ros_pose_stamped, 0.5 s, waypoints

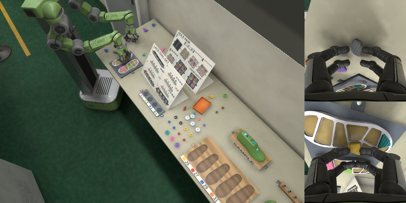R 438 -93 34, 17 -10 -98, 49 87 0, 19, tips 18 -18 132, 18 17 130, -18 6 131, -18 -6 131. L 433 144 7, -1 -20 -98, 100 -5 0, 25, tips 18 21 130, 18 -20 130, -18 -20 130, -18 20 130. Base. Camera 996 -1274 1593, -15 46 -88, 98 17 -8
right_pose: {position: {x: 0.4381, y: -0.0928, z: 0.0335}, orientation: {x: 0.254, y: 0.962, z: -0.027, w: 0.095}}
right_gripper: {position: 0.0187}
right_thumb: {thumb_x: 0.0184, thumb_y: -0.0180, thumb_z: 0.1322}
right_index: {index_x: 0.0184, index_y: 0.0167, index_z: 0.1302}
right_middle: {middle_x: -0.0184, middle_y: 0.0061, middle_z: 0.1306}
right_ring: {ring_x: -0.0184, ring_y: -0.0061, ring_z: 0.1306}
left_pose: {position: {x: 0.4327, y: 0.1444, z: 0.0072}, orientation: {x: 0.719, y: 0.687, z: -0.073, w: 0.067}}
left_gripper: {position: 0.0252}
left_thumb: {thumb_x: 0.0184, thumb_y: 0.0211, thumb_z: 0.1299}
left_index: {index_x: 0.0184, index_y: -0.0200, index_z: 0.1297}
left_middle: {middle_x: -0.0184, middle_y: -0.0198, middle_z: 0.1298}
left_ring: {ring_x: -0.0184, ring_y: 0.0198, ring_z: 0.1295}
base: {forward: 0.0000, left: 0.0000, turn_left: 0.000}

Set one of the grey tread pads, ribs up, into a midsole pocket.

right_pose: {position: {x: 0.4377, y: -0.0928, z: 0.0332}, orientation: {x: 0.255, y: 0.962, z: -0.027, w: 0.095}}
right_gripper: {position: 0.0173}
right_thumb: {thumb_x: 0.0184, thumb_y: -0.0179, thumb_z: 0.1317}
right_index: {index_x: 0.0184, index_y: 0.0168, index_z: 0.1297}
right_middle: {middle_x: -0.0184, middle_y: 0.0061, middle_z: 0.1301}
right_ring: {ring_x: -0.0184, ring_y: -0.0061, ring_z: 0.1301}
left_pose: {position: {x: 0.4324, y: 0.1442, z: 0.0073}, orientation: {x: 0.723, y: 0.684, z: -0.072, w: 0.067}}
left_gripper: {position: 0.0156}
left_thumb: {thumb_x: 0.0184, thumb_y: 0.0155, thumb_z: 0.1307}
left_index: {index_x: 0.0184, index_y: -0.0155, index_z: 0.1303}
left_middle: {middle_x: -0.0184, middle_y: -0.0153, middle_z: 0.1305}
left_ring: {ring_x: -0.0184, ring_y: 0.0153, ring_z: 0.1302}
base: {forward: -0.0004, left: 0.0001, turn_left: 0.000}
